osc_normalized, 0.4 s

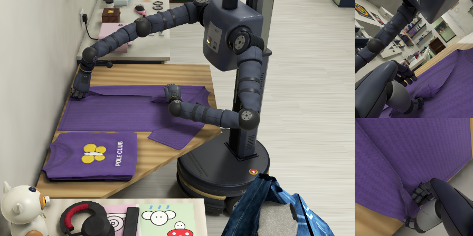R 737 -178 754, 19 -69 -69, 29 72 -63, 41, tips 15 19 124, 21 75 125, 4 74 125, -13 75 121, -28 77 109. L 336 52 755, -17 -65 -74, 24 70 -67, 40, tips 15 -19 124, 21 -74 125, 4 -74 125, -12 -75 122, -27 -77 110. Base. Camera 1021 1668 1859, -33 -75 -57, -92 39 2

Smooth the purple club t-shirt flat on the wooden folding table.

[-0.077, 0.153, 0.065, 0.177, -0.099, -0.089, 0.15, 0.000, 0.000, 0.000, 0.005, -0.011, 0.004, 0.000, 0.000, 0.000, 0.000, 0.000, 0.000, 0.000, 0.000, 0.000, 0.067, 0.165, 0.016, 0.009, 0.000, 0.008, 0.15, 0.000, 0.000, 0.000, 0.000, 0.000, 0.000, 0.000, 0.000, 0.000, 0.000, 0.000, 0.000, 0.000, 0.000, 0.000, 0.000, 0.000, 0.000]
